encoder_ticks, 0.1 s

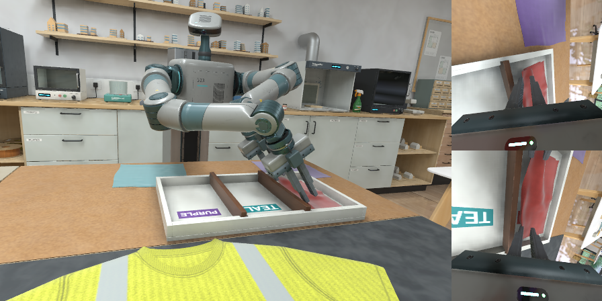R joints 75 21 -68 56 -86 70 -136, 818 -72 57, 15 56 -81, 22 78 58, 18. L joints 98 -12 -116 67 90 -100 60, 648 -25 57, 16 57 -81, 22 78 59, 18. Torso joints 588. Base. Camera 1292 -681 343, -81 55 -23, 55 83 6
2905,2288,1272,2689,1073,2840,498,18,3159,1916,731,2812,3070,916,2730,18,588,0,0,2048

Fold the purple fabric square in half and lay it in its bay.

2932,2303,1262,2736,1065,2868,549,18,3195,1937,752,2857,3103,916,2743,18,589,0,0,2048
